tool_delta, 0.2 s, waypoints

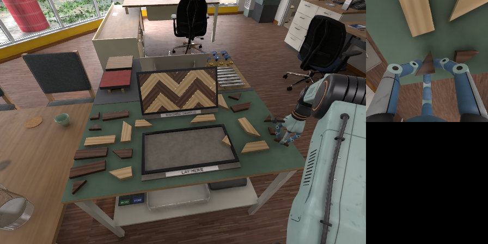R 492 670 518, -5 100 -6, 59 8 80, 26, tips 0 -19 147, 20 12 146, -18 11 146. Base. Camera 722, 0 72 69, 100 0 0

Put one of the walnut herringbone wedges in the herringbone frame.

R536485478501497464485t500504499i496497498m504497498
